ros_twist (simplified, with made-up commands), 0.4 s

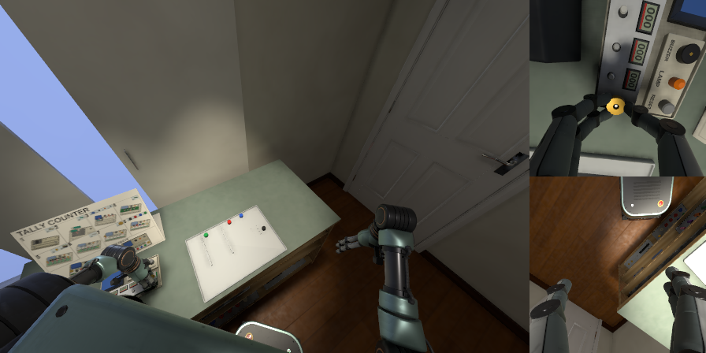R 452 -258 1014, 0 0 -100, 0 100 0, 126, tips 0 -75 146, 12 74 147, -12 74 147. L 226 537 830, 0 0 -100, 64 77 0, 13, tips 0 15 144, 12 -16 146, -12 -13 146. Base. Head 14 46. Camera 131 20 1664, 68 16 -72, 23 -97 0

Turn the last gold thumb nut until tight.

right_twist: {linear: {x: 0.000, y: 0.000, z: 0.000}, angular: {x: 0.00, y: 0.00, z: 0.00}}
right_gripper: {position: 0.126}
right_thumb: {thumb_x: 0.000, thumb_y: 0.000, thumb_z: 0.000}
right_index: {index_x: 0.000, index_y: 0.000, index_z: 0.000}
right_middle: {middle_x: 0.000, middle_y: 0.000, middle_z: 0.000}
left_twist: {linear: {x: 0.000, y: 0.000, z: 0.004}, angular: {x: 0.00, y: 0.00, z: 0.05}}
left_gripper: {position: 0.022}
left_thumb: {thumb_x: 0.000, thumb_y: 0.057, thumb_z: 0.020}
left_index: {index_x: 0.000, index_y: -0.050, index_z: 0.013}
left_middle: {middle_x: 0.000, middle_y: -0.046, middle_z: 0.014}
cmd_vel: {linear: {x: 0.000, y: 0.000}, angular: {z: 0.000}}
head: {pan: 0.00, tilt: 0.00}
